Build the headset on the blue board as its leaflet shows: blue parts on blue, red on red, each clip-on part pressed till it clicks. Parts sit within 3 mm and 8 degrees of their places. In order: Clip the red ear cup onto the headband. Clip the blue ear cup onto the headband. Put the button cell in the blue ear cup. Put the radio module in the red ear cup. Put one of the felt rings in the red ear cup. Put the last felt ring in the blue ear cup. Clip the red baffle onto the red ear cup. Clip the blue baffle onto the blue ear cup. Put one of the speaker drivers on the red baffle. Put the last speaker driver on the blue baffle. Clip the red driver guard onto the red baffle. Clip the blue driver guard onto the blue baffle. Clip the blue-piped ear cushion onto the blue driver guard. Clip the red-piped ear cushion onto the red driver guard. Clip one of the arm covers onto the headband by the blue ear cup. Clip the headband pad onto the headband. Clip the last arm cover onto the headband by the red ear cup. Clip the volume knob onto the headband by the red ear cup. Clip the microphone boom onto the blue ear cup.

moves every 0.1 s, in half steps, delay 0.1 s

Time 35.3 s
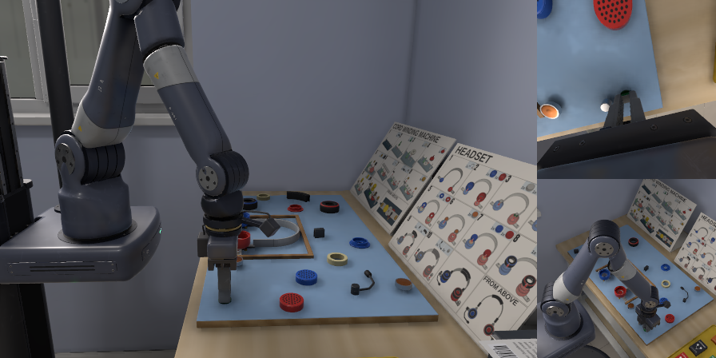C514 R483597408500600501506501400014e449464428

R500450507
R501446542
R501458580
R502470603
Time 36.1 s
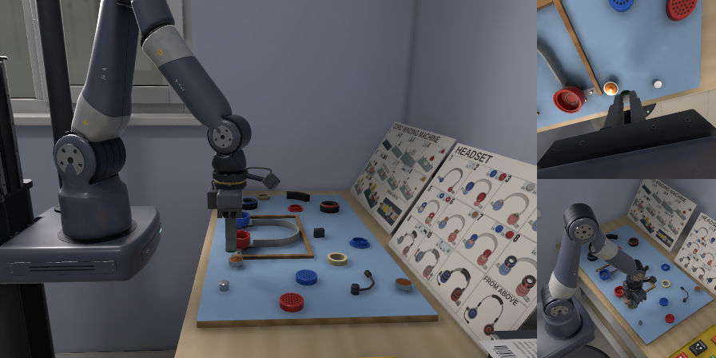C514 R484584437500600500506500400014e438455446

R503502609
R502506596502500499500
R502508577
R501510554
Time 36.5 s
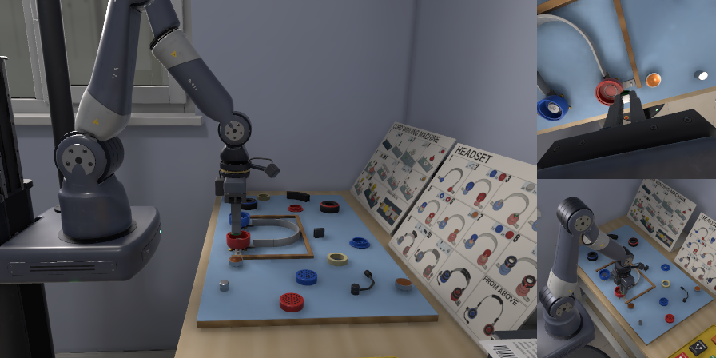C514 R484585459500600500506500400014e438454455

R502510537
R502508518
R500502504500500500500
hold
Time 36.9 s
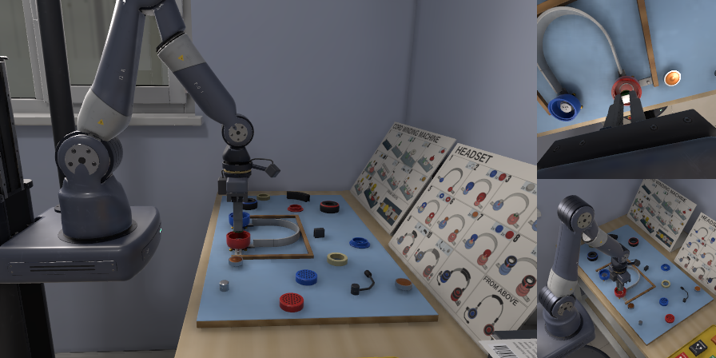C514 R485587466500600501506501400014e441455459

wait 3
R499500498
hold
hold
R501514497
R502528499
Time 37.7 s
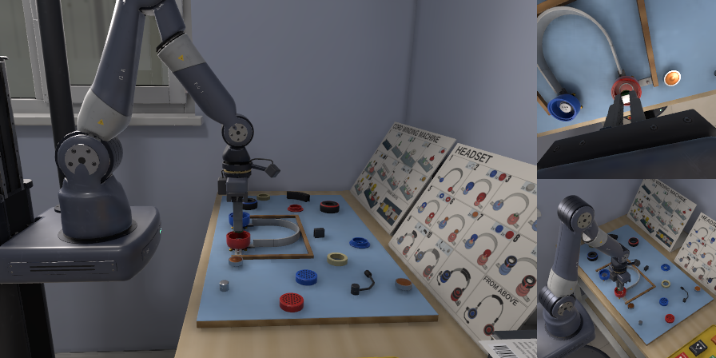C514 R485587466500600500506500400014e441455459

R500530500
R500522500
R499516498
R499512498
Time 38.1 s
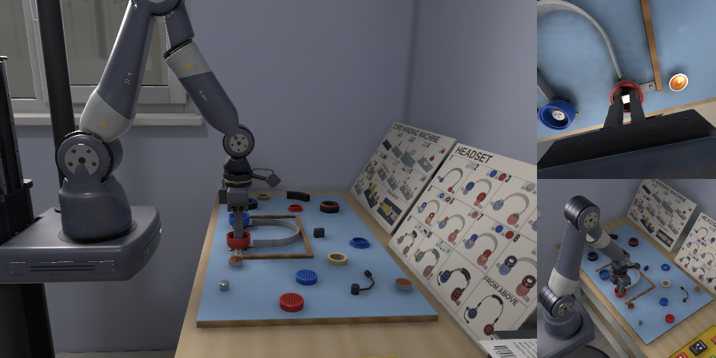C514 R485593466500600500506500400014e446458460

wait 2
R497502499
R497498499
hold
R499500498
R499504498
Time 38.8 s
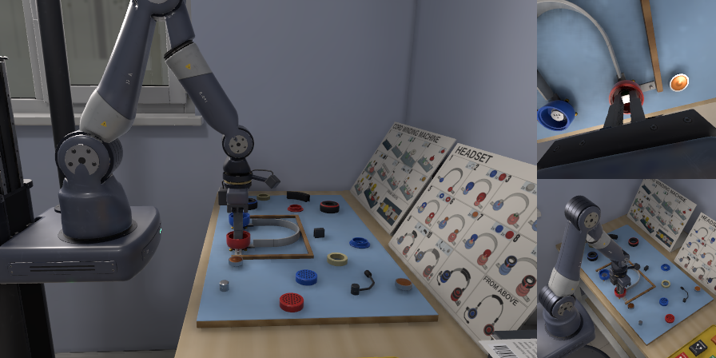C514 R485593466500600500506500400014e447458460

R500506500
hold
hold
R499500498500500500510
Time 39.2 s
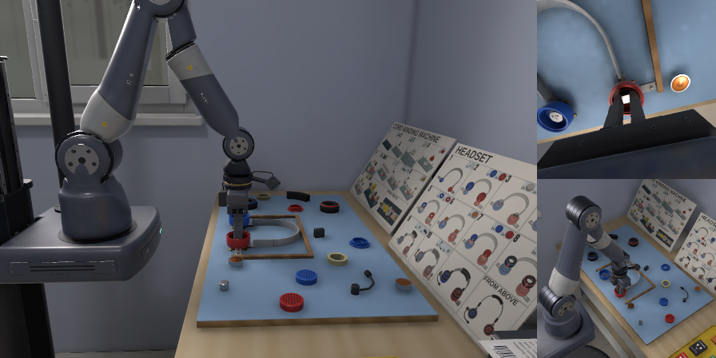C514 R485594466500600500506500400014e448459460

R499500498500500500506
hold
hold
hold
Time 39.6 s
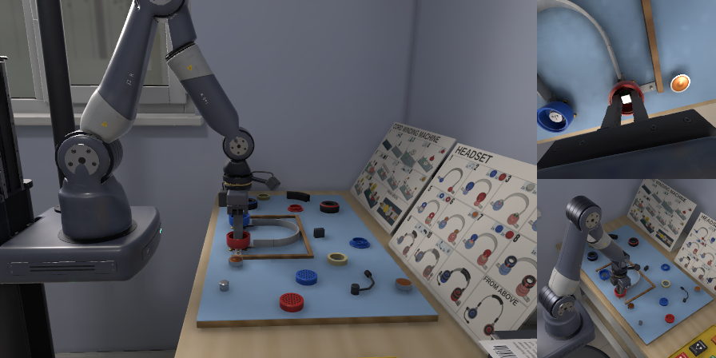C514 R485594466500600500506500400020e448459460

hold
R500466500
R505436497
R533444488
R567470479500500500480
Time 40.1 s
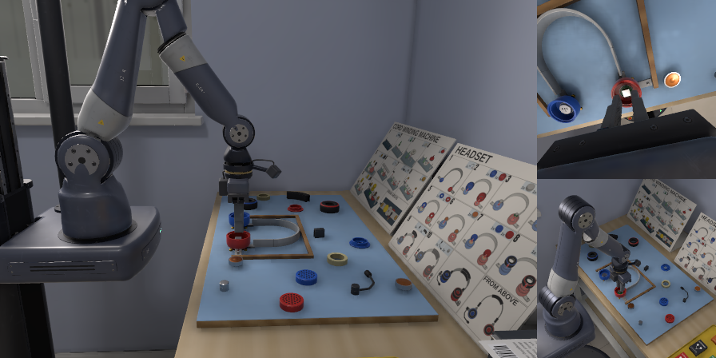C514 R486585466500600500506500400020e441456459

R586490471
R588500470
R590506471
R590510471
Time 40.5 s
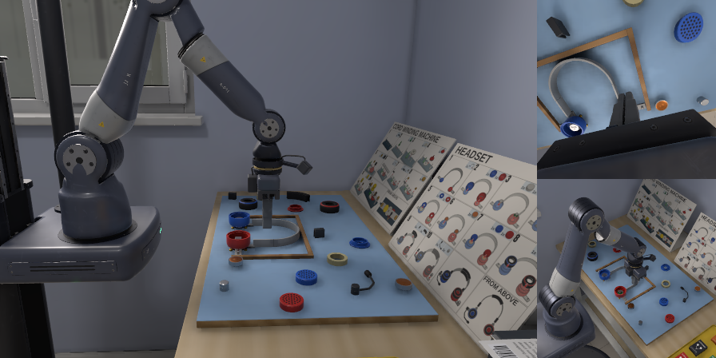C514 R504583460500600501506501400000e448459457

R590512471
R589512472
R589514472
R584518472
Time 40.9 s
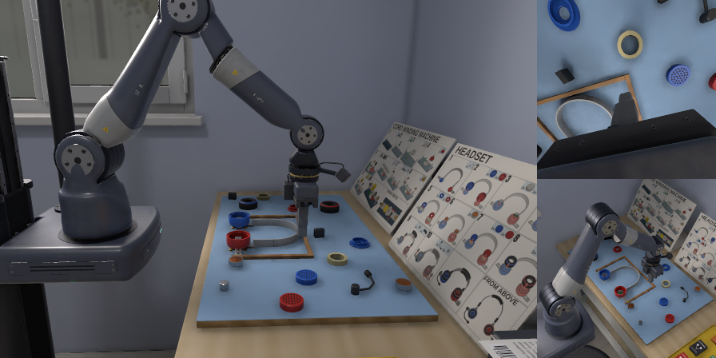C514 R524586454500600500506500400000e461467454

R572518475
R558516480
R541512486
R528510492
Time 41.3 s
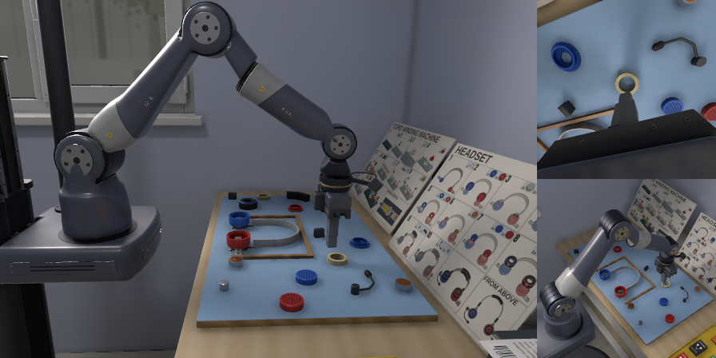C514 R539590449499600500506500400000e472477451

R514506496
hold
hold
hold
hold
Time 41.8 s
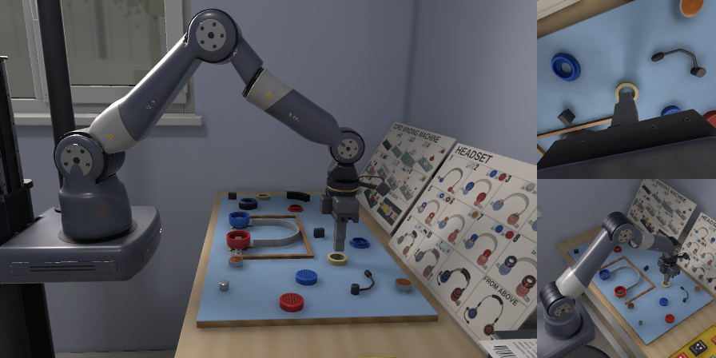C514 R542592448500600500506500400000e475480451

hold
R497496499
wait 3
R497510499
R497520499
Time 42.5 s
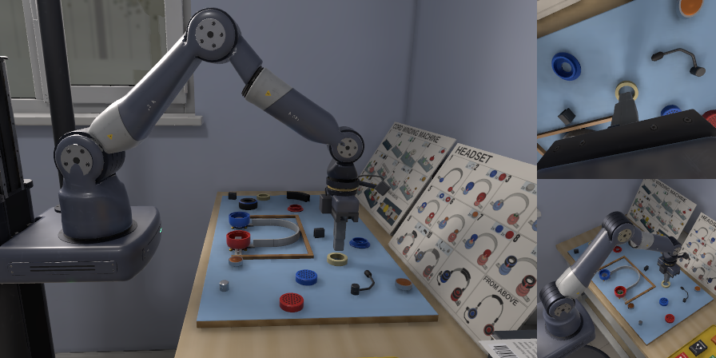C514 R542591448500600500506500400000e475480451

R497522499
R497516499
R497512499
R500508500500500500511
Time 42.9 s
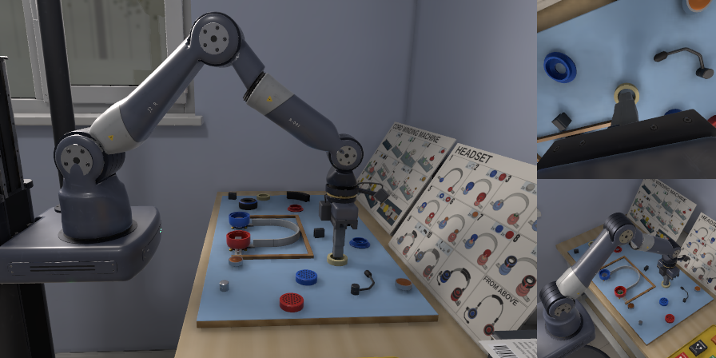C514 R541596448500600500506500400000e476482451

hold
hold
R497498499
hold
